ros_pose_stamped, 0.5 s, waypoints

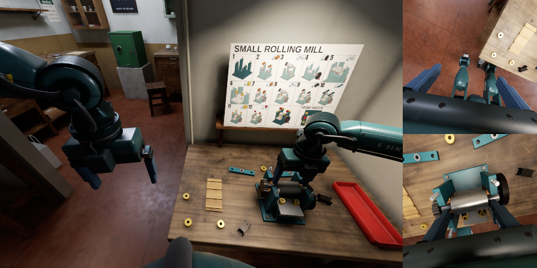R 366 -326 134, -1 0 -100, -20 -98 0, 79. L 330 130 270, -1 0 -100, 0 -100 0, 110. Base. Camera 115 -10 548, 78 -9 -61, -12 -99 0
right_pose: {position: {x: 0.3660, y: -0.3255, z: 0.1344}, orientation: {x: 0.995, y: -0.103, z: -0.003, w: 0.002}}
right_gripper: {position: 0.0795}
left_pose: {position: {x: 0.3303, y: 0.1301, z: 0.2697}, orientation: {x: 1.000, y: 0.000, z: -0.003, w: 0.002}}
left_gripper: {position: 0.1100}
base: {forward: 0.0000, left: 0.0000, turn_left: 0.000}

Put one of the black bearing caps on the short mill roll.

right_pose: {position: {x: 0.3195, y: -0.2309, z: 0.1687}, orientation: {x: 0.969, y: -0.248, z: 0.001, w: 0.001}}
right_gripper: {position: 0.0400}
left_pose: {position: {x: 0.3300, y: 0.1299, z: 0.2699}, orientation: {x: 1.000, y: 0.000, z: -0.003, w: 0.002}}
